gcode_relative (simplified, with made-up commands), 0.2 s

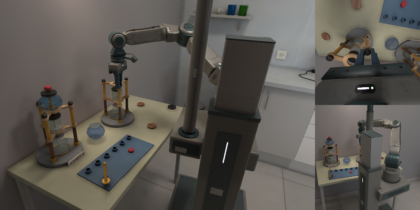R 59 541 239, 0 1 -100, -100 -3 0, 19. Base. Camera -848 70 622, 86 25 -44, 30 -95 4

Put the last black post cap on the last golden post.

G91 G1 X0.7 Y0.6 Z7.2 A0.0 B0.0 C0.0 S0.0
